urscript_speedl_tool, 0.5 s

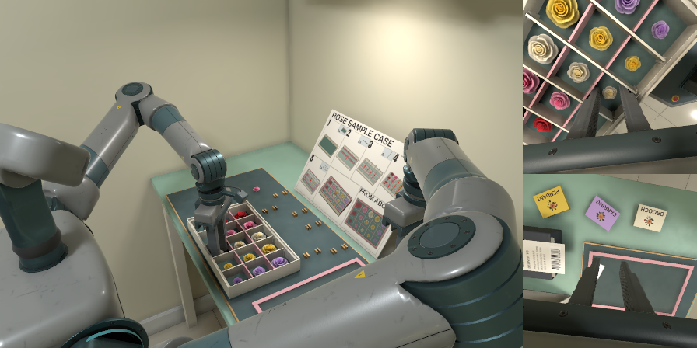R 264 554 583, 0 100 0, -89 0 -46, 34. L -146 695 823, 0 100 0, -31 0 -95, 33. Base. Camera 727, -2 49 87, 100 5 0

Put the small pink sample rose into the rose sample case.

speedl(in_tool([0.000, 0.000, 0.000, 0.00, 0.00, 0.00]), a=5) # right
rq_move(188) # right
speedl(in_tool([0.000, -0.001, -0.029, 0.00, 0.00, 0.00]), a=5) # left
rq_move(195) # left
set_base([0.000, 0.000, 0.000])
